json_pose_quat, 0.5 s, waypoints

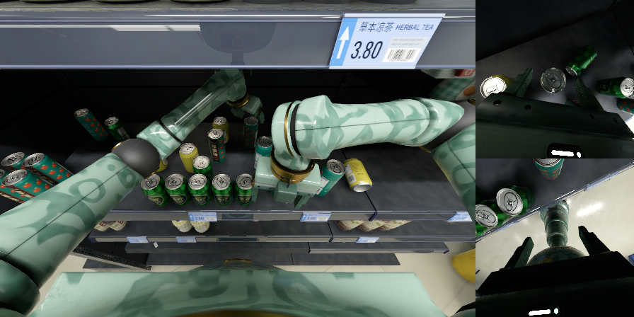R 255 -89 177, 0 0 -100, -18 -98 0, 89. L 595 -50 171, 45 -35 -82, -60 -80 0, 84. Base. Head 0 50. Camera 89 0 524, 64 0 -77, 0 -100 0
{"right": {"position": [0.255, -0.089, 0.177], "rotation": [0.002, 0.996, -0.093, 0.000], "gripper": 0.089}, "left": {"position": [0.595, -0.050, 0.171], "rotation": [0.097, 0.905, -0.303, 0.284], "gripper": 0.084}, "base": [0.000, 0.000, 0.000], "head": [0.001, 0.873]}

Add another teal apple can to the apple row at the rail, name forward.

{"right": {"position": [0.255, -0.090, 0.177]}, "left": {"position": [0.596, -0.050, 0.122], "rotation": [0.104, 0.897, -0.326, 0.281]}, "head": [-0.002, 0.872]}
